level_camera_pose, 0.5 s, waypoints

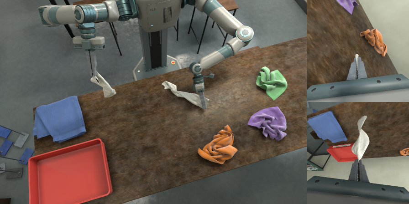R -318 800 510, -5 79 -61, 100 0 -7, 3. L 285 1200 491, 25 64 -73, -22 -70 -68, 3. Base. Camera 1238, -4 91 40, 100 4 0
R420700378495579439600500493003 L571800373525564427478430432003 B500500500

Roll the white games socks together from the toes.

R420700378495579439600500493005 L573801372525564427478430431018
